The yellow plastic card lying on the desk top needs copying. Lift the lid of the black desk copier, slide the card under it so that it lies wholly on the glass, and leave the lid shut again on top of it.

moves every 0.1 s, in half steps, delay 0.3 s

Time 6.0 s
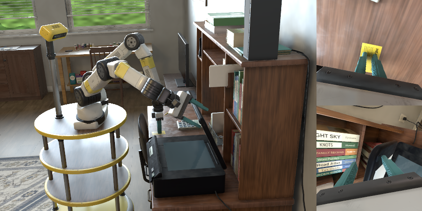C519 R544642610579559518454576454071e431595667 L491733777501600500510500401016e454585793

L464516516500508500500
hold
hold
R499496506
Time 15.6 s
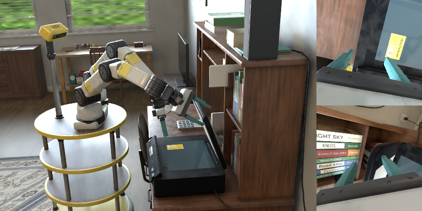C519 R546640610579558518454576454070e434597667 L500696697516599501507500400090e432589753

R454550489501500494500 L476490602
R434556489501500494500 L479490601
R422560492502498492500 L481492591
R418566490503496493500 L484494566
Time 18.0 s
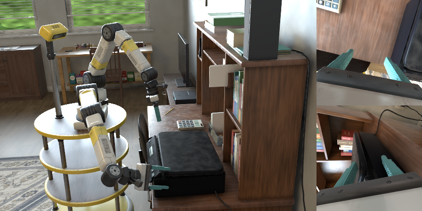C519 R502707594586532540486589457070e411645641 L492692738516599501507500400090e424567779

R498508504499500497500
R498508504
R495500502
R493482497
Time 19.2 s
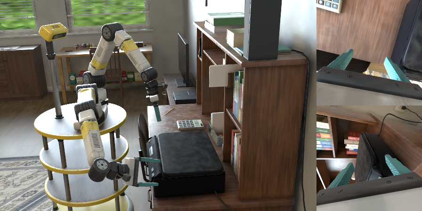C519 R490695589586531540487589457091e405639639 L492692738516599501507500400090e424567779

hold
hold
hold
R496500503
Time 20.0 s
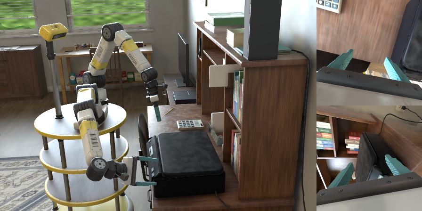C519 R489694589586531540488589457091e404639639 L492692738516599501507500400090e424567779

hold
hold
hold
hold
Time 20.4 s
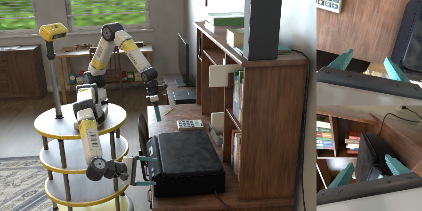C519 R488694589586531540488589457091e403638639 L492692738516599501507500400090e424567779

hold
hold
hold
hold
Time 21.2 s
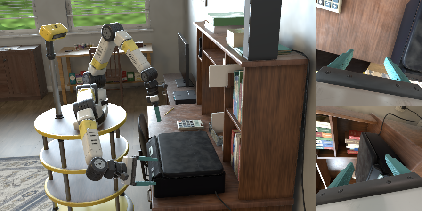C519 R488694589586531540488589457091e403638639 L492692738516599501507500400090e424567779

hold
hold
hold
hold
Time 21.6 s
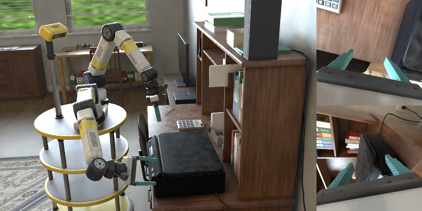C519 R488694589586531540488589457091e403638639 L492692738516599501507500400090e424567779

done
